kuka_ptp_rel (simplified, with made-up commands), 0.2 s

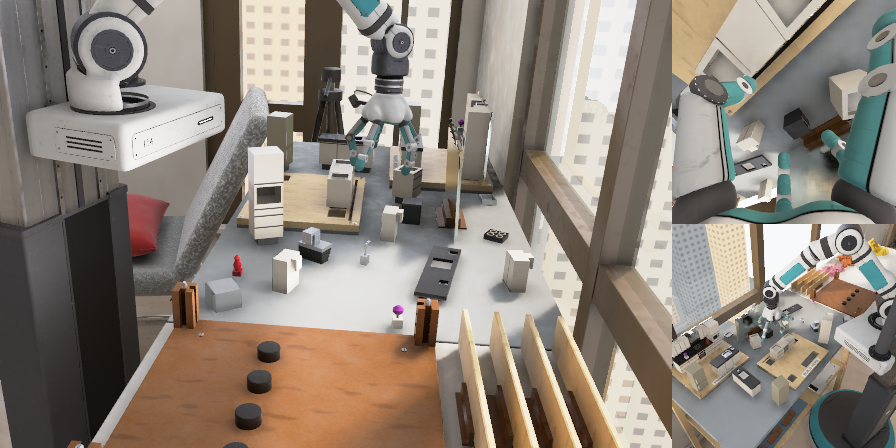R joints -44 36 100 -4 46 36, 459 367 107, 1 -6 -100, 98 19 0, 106, tips 0 -61 147, 112 -37 129, 36 49 147, -36 49 147, -113 -37 129. Torso joints 762. Base. Camera 851 -969 518, -32 87 -37, 93 36 4

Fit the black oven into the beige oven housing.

PTP_REL {A1 3.12, A2 2.22, A3 -0.92, A4 2.73, A5 -2.33, A6 -4.14}
GRIP(107.6)
